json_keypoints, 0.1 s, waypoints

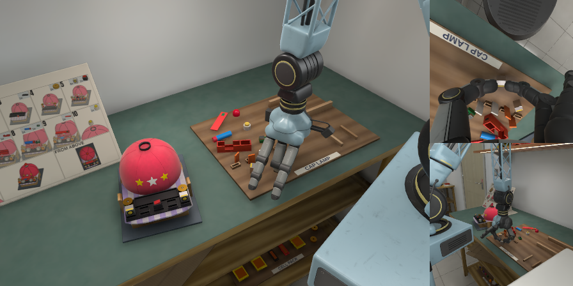R 422 -83 31, 0 4 -100, -19 98 4, 12, tips 0 -19 159, 30 124 157, 0 16 161, -30 125 157. Camera 77 481 656, 56 -52 -64, -71 -70 -6
{"arm": {"points": [423.0, -88.0, 150.9, 425.4, -98.7, 30.3, 419.4, -67.5, 31.6], "thumb": [0.0, -19.0, 158.5], "index": [30.3, 124.3, 157.0], "middle": [0.0, 16.1, 161.2], "ring": [-30.3, 124.8, 156.7]}}

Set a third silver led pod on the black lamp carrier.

{"arm": {"points": [424.0, -87.8, 151.8, 424.4, -92.9, 31.5, 420.6, -73.3, 32.3], "thumb": [0.0, -18.0, 156.5], "index": [30.3, 120.3, 161.0], "middle": [0.0, 11.1, 157.2], "ring": [-30.3, 119.8, 160.7]}}
